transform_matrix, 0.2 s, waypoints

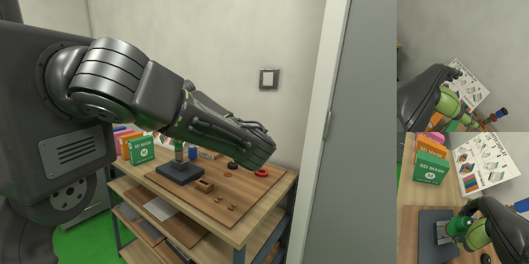R 464 -80 967, 0 -1 -100, 82 57 0, 43, tips 15 18 124, 24 76 125, 6 75 126, -10 43 56, -22 42 51. L 429 299 1219, 53 -81 -25, -84 -54 -3, 96, tips 15 12 123, 21 -106 124, 4 -106 125, -13 -107 122, -28 -104 102. Base. Camera -175 -440 1213, 88 38 -29, 39 -92 -1
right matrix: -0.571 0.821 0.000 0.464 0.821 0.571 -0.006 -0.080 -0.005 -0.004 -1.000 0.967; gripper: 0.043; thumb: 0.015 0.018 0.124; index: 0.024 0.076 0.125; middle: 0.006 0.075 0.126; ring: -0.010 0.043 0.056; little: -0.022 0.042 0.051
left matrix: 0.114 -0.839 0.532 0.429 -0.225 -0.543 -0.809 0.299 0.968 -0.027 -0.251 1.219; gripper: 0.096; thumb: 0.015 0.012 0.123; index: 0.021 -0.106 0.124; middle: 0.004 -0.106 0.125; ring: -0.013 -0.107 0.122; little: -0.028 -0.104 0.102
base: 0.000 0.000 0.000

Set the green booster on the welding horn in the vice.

right matrix: -0.281 0.960 -0.003 0.463 0.960 0.281 -0.007 -0.080 -0.006 -0.005 -1.000 0.966; gripper: 0.027; thumb: 0.017 0.039 0.120; index: 0.023 0.066 0.124; middle: 0.006 0.063 0.123; ring: -0.011 0.043 0.056; little: -0.021 0.041 0.051
left matrix: 0.113 -0.839 0.532 0.429 -0.226 -0.543 -0.809 0.299 0.968 -0.028 -0.251 1.220
